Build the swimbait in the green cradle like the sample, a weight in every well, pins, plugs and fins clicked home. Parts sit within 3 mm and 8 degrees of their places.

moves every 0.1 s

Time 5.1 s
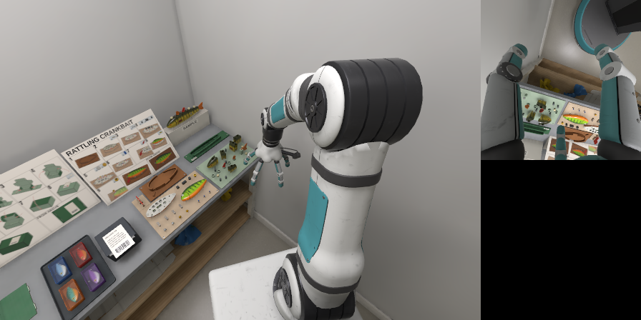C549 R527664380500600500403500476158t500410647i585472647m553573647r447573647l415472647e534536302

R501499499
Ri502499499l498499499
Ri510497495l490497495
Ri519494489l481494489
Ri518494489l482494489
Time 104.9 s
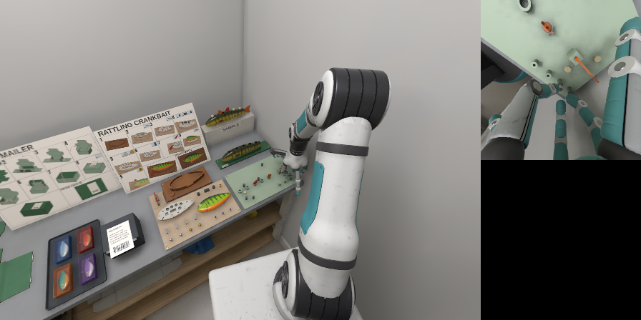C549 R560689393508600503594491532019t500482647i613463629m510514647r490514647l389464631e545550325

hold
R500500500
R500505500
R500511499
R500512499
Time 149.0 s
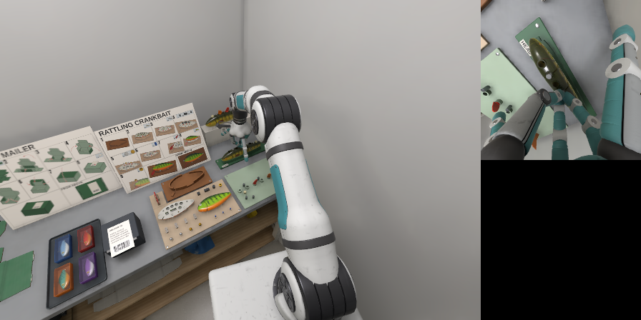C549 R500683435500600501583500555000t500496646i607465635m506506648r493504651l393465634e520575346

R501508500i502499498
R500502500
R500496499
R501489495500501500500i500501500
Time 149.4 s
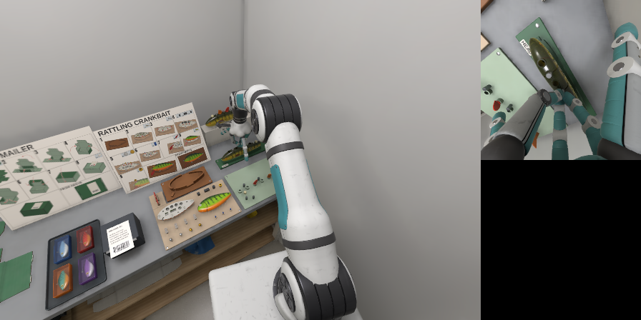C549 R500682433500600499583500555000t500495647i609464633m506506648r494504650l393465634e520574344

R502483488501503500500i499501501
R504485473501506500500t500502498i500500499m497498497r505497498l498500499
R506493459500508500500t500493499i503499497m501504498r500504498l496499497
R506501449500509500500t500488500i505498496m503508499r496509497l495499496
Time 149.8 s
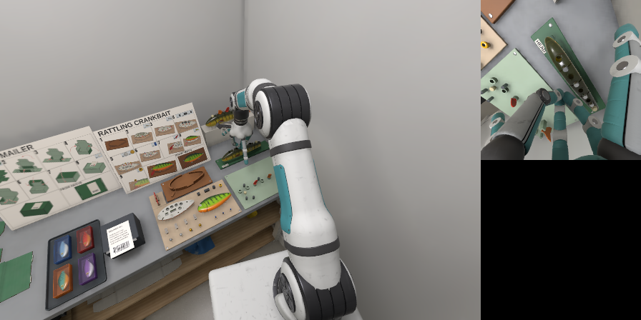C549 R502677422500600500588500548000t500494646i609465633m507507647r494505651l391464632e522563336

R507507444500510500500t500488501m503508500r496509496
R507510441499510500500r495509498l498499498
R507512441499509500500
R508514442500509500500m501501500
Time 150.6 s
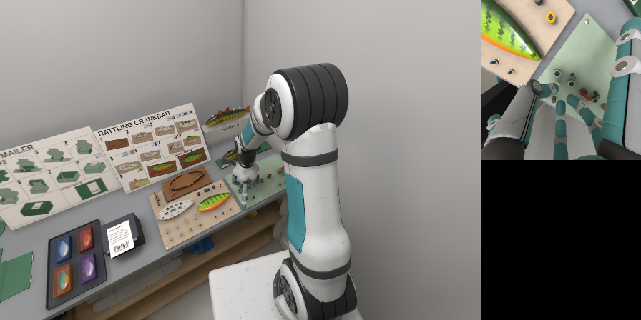C549 R506689374500600500598499521020t500482647i613463629m510515647r489515647l388463630e523544316

R504513475500506501500
R503508487
hold
R501499499499500500500
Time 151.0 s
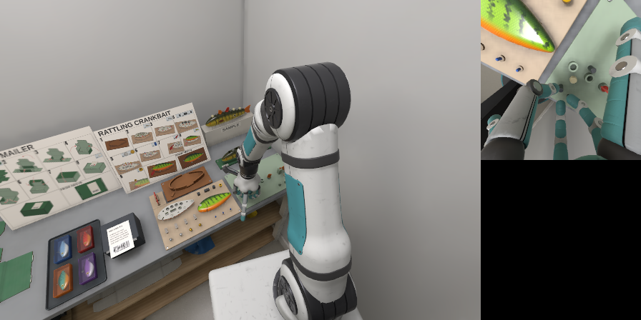C549 R507693367500600501599500515020t500482647i613463629m510515647r489515647l388463630e523544315

hold
hold
R501505500
R501510500
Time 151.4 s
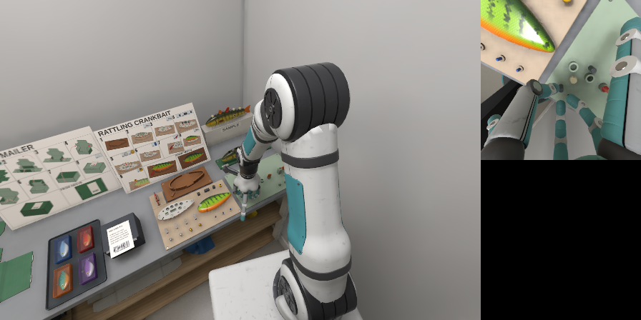C549 R507694367500600500599500515020t500482647i613463629m510515647r489515647l388463630e523544316

R501511499
R501508499
R501505499
R501502500
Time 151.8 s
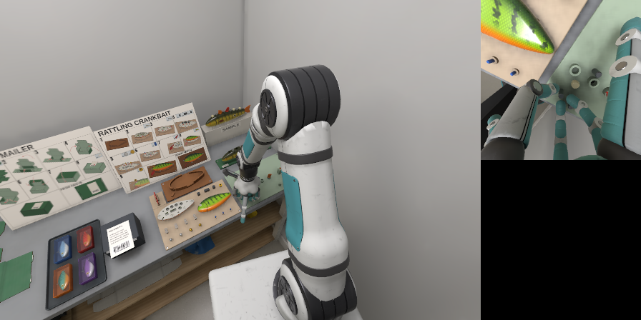C549 R507698367500600500599500515020t500482647i613463629m510515647r489515647l388463630e522546319

hold
R501500499
Rt500502500m499498500r501499500
Rt500506500m497496500r503496500
Rm497496500
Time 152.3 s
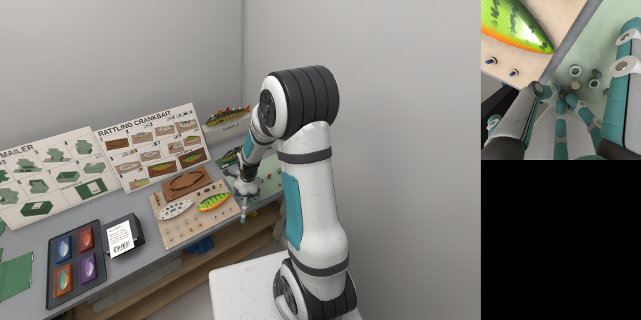C549 R507698367500600500599500515017t500484647i613463629m510513647r490514647l388463630e522547319

Rt500506500m497496500r503496500
Rt500506500m497495500r504496500
Rt500506500m497495500r504496500
Rt500502499m499498499r502498499
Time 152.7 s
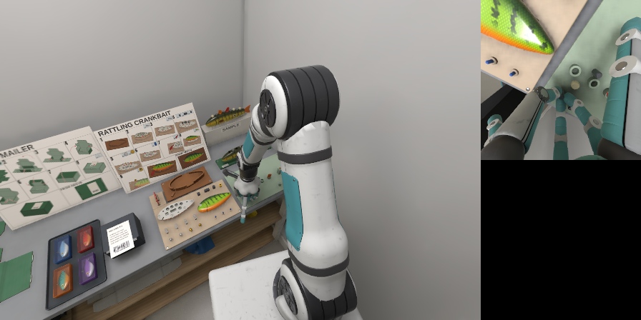C549 R507698367500600500599500515007t500490648i613463629m507510648r493510648l388463630e522547319

Rt500505496i499500501m497496496r503496496
Rt500509494i497501503m495493495r505494495l503501503
Rt500512493i494502506m494492494r506492494l507502506
Ri493502506r505493495l507503506
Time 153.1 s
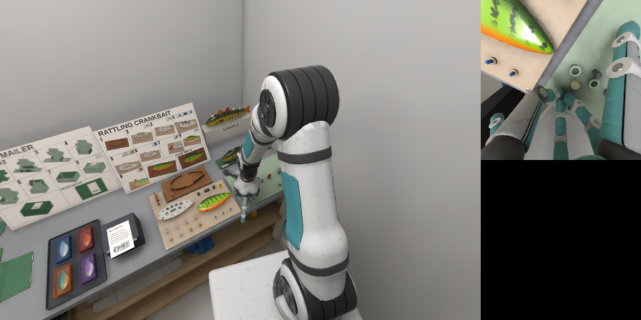C549 R507698367500600500599500515006t500491647i609465633m507509647r493509647l392465634e522547319

Rt500510494i493502506l507502505
Ri494502505l506502505
Ri494502504l506502504
Rl506502504
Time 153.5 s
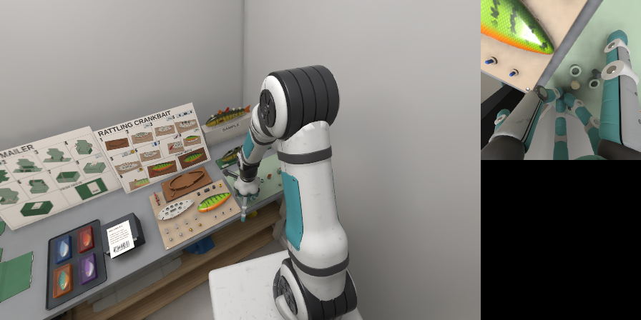C549 R507698367500600500599500515006t500491647i601467639m507509647r493509646l400467640e522547319

R501497500
R501489504500504500500i495502503l505502503
R502481510500508500500i494502504l505502503
R503478524500513500500
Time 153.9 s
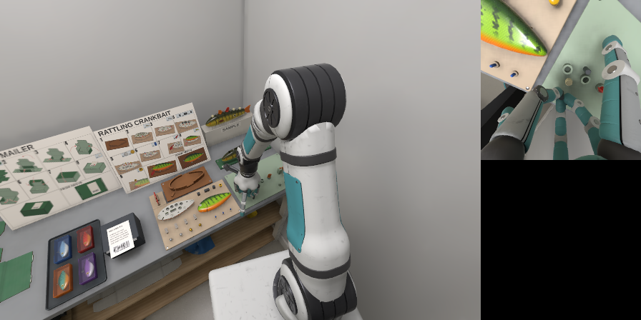C549 R507693371500600500600500507006t500491647i595469642m507509647r493509646l405469643e523545317

R504480537500518500500i496501502l503501502
R505483547500521500500
R505486551500521500500
R505488552500521500500i498501501
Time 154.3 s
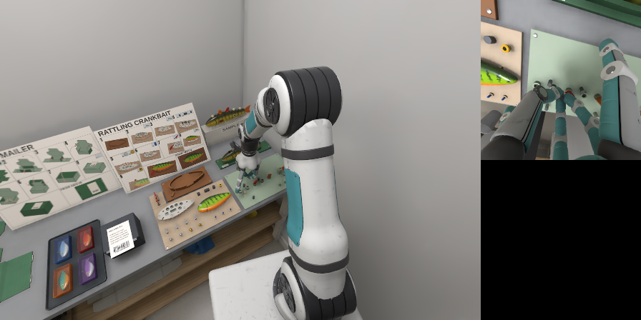C549 R509686392500600499597500476006t500491647i592470644m507509647r493509646l408470644e525548322

R505489552501521500500
R505490552501521500500
R505492552501521500500
R505493552501521500500
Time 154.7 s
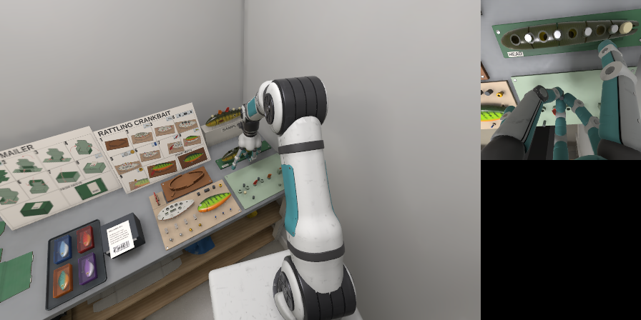C549 R511682415500600500584500446005t500491647i591471645m507509647r493509646l408470644e526557333

R505494552500521500500
R504495550500521500500
R504497546501521500500
R504500535501518500500
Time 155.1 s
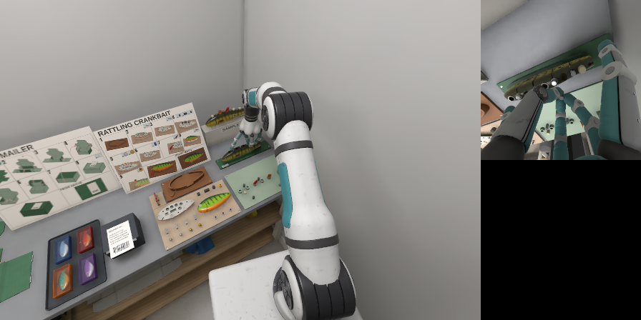C549 R513681436500600499563499422005t500491647i591471645m507509647r493509646l408470644e526572344

R503502522501513500500
R501501510501507500500
hold
R500499499501500500500
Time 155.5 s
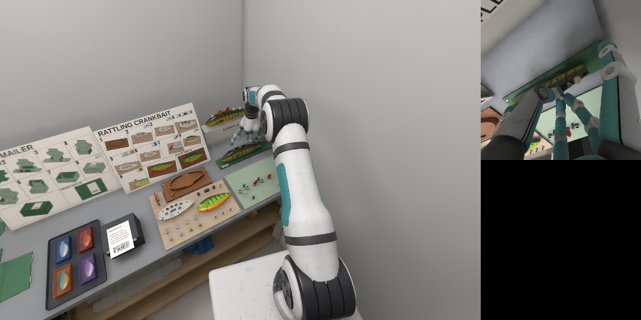C549 R513682440500600499556500417005t500491647i591471645m507509647r493509646l408470644e526578347

hold
hold
R501501499
R501504499
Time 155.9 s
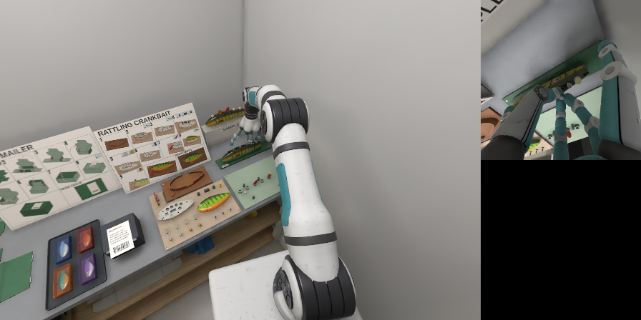C549 R513682440500600500556500417005t500491647i591471645m507509647r493509646l408470644e526578347

R501504499
R500503500
R500503500i499500500m493492494r506494495l499500499
R501504499
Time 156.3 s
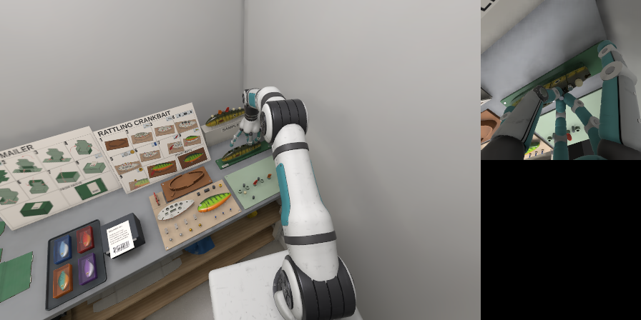C549 R513685440500600500556500417005t500491647i590471645m507510647r493509646l408470644e526579348

R501502499
Ri499500500l502500501
hold
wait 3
R500498499
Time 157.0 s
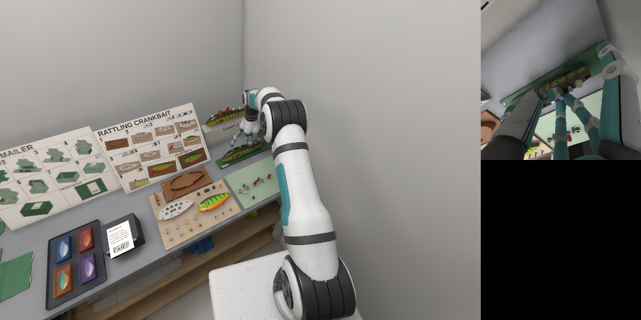C549 R513685440500600500556500417006t500491647i589471645m506510647r493509646l409470645e526580348

hold
hold
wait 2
Rt500505497m497496497r503497498
Rt500499500m500499500r500499500
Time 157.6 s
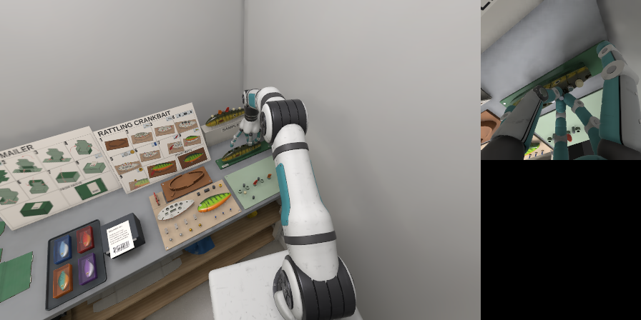C549 R513685440500600500556500417006t500490647i589471645m507510647r493510646l409470645e526580348

Rm500501500r500501500
Rm500501500r500501500
Rt500500499r500501499
Rt500499499m501501499r499501499
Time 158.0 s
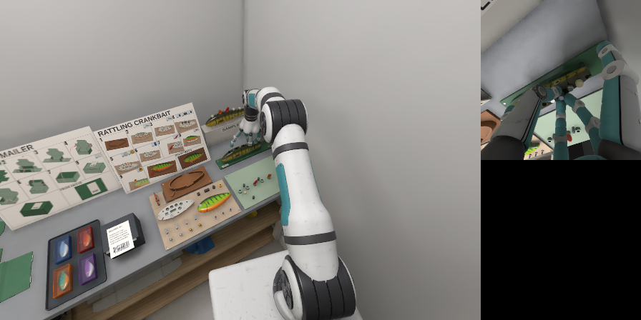C549 R513685440500600500556500417009t500489647i589471645m508511647r492511646l409470645e526580348

Rt500495499i502500499m503504499r497504499l499500499
Rt500494500i512496494r497504500l489496493
Ri516495491m502502501r498503501l484495490
Rt500498501i513496492m500500501r500500501l487496492
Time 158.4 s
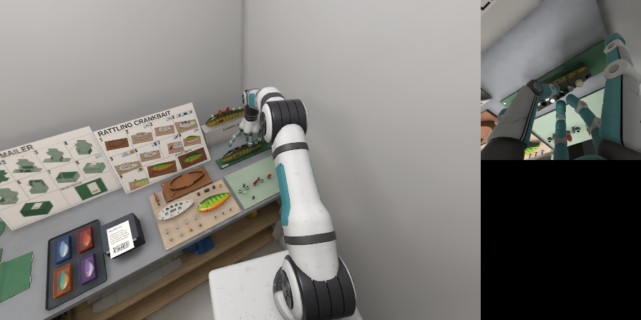C549 R513685440500600500556500417019t500483646i601467639m510514647r489514646l397466638e526580348

R501495497500498500500i511496491l488497491
R501487493500496500500i509497492l493498494
R501485482500492500500t500499500i507498494m501501500r500501500l495498495
R501489468500487500500l497499497
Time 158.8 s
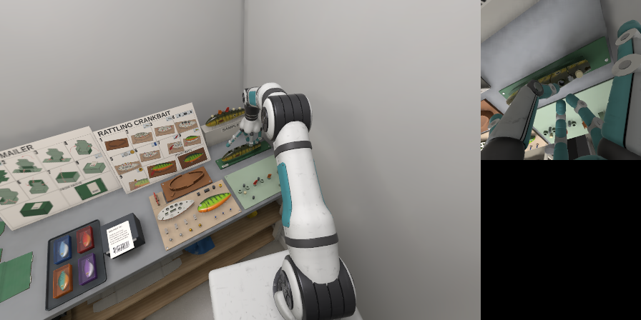C549 R513681435500600500563500423019t500482647i611464630m510514647r490514647l389464631e526574345

R502494457500483500500
R503499450500482500500i501500499
R503504446500481500500
R502506446499481500500
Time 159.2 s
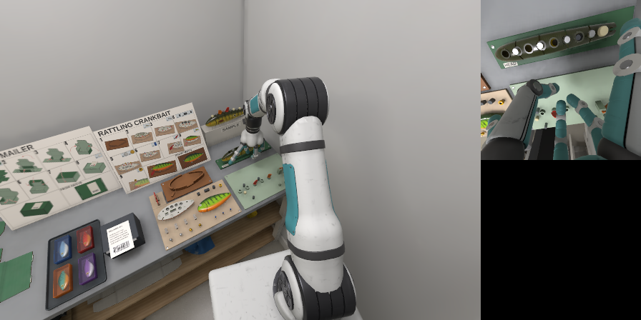C549 R514681413500600501582500443020t500482647i612464629m511515647r490515647l388464630e527558334

R502508446499482500500
R502509446499483500500
R503510446500482500500
R503511446500482500500
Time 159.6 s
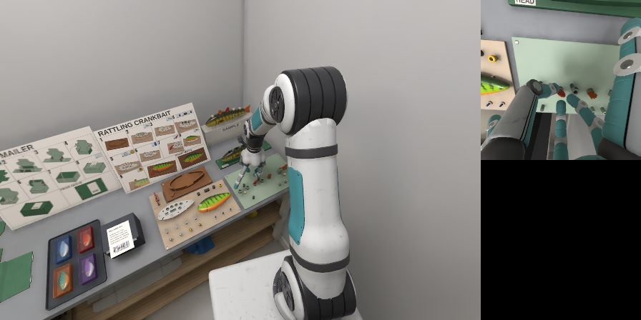C549 R514686390500600501595500468020t500482647i612464629m511515647r490515647l388464630e527549323

R503511448499482500500
R502512452499482500500
R502513460499484500500
R502512472499488500500
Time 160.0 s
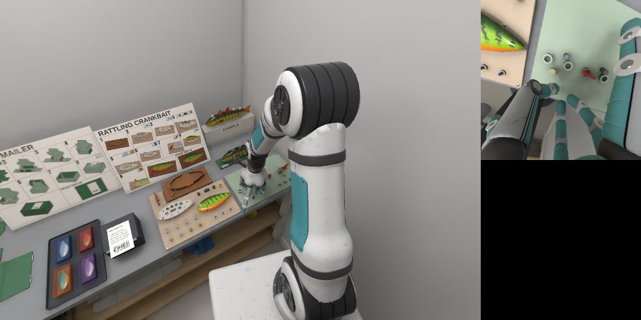C549 R514691371500600500600500493020t500482647i612464629m511515647r490515647l388464630e527544316

R501508484500492500500
R501503493500496500500
hold
hold
hold
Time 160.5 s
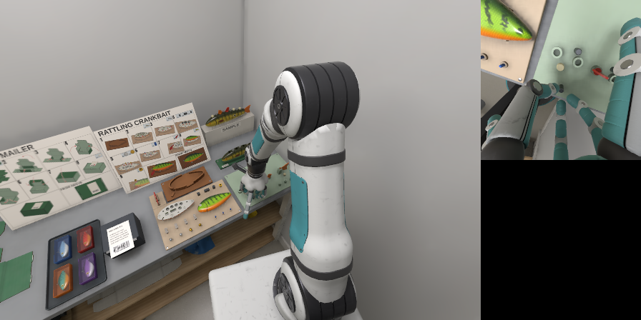C549 R514693368500600500600500498020t500482647i612464629m511515647r490515647l388464630e527544316

R501505500
R501510500
R501510499
R501507499
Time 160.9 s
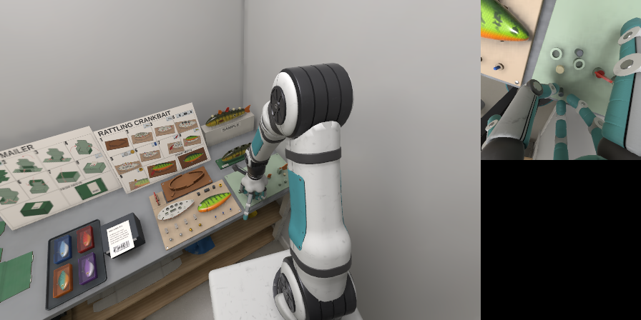C549 R515696368500600500600500498020t500482647i612464629m511515647r490515647l388464630e526545318

R501505499
hold
R501500500
Rt500502500m498498500r501498500
Rt500506500m496495500r503495500
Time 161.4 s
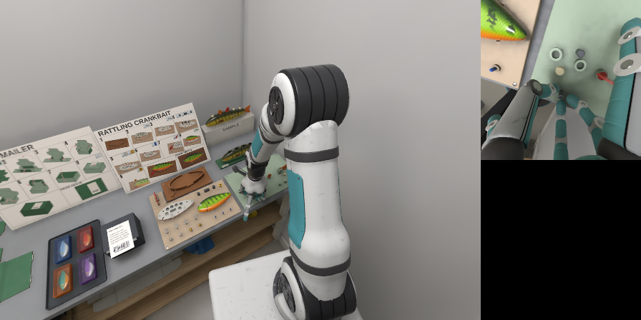C549 R515698368500600500600500498020t500482647i612464629m510515647r490515647l388464630e526546320

hold
Rt500506499m496494499r503495499
Rt500506499m496494499r503495499
Rt500504500m496495499r503496500
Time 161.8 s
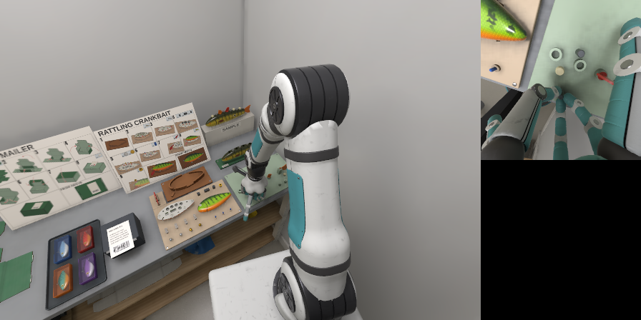C549 R515698368500600500600500498007t500489647i612464629m507509648r492510647l388464630e526546320

Rt500503498i500500501m498497497r502498498
Rt500506495i498501502m496495495r504495496l504501503
Rt500510493i494502505m494492494r506493494l506502505
Ri494502505l506502505
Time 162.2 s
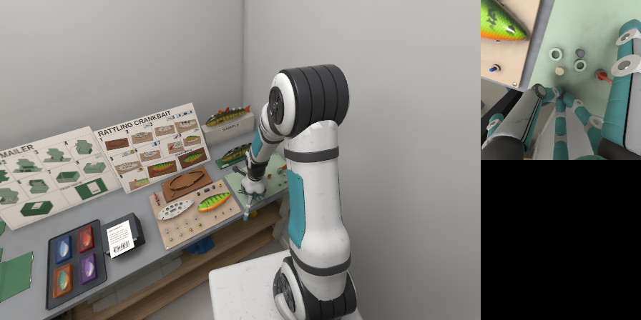C549 R515698368500600500600500498006t500489646i610464631m506509647r493509647l391465632e526546320

Ri494502505m495493495r505494495l506502505
Ri494502505l506502505
Ri494502504l506502504
Ri494502504l506502504
